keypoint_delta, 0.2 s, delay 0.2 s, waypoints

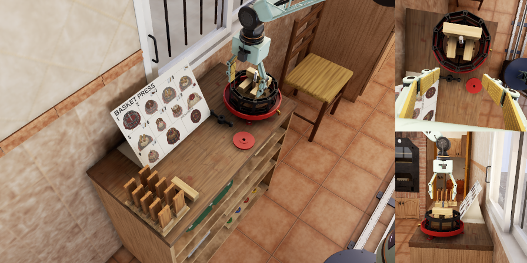R 193 983 1036, 1 100 2, 77 1 -64, 128. Camera 2051, -1 78 63, 100 1 0

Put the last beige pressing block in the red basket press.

R472509456494502498500500491
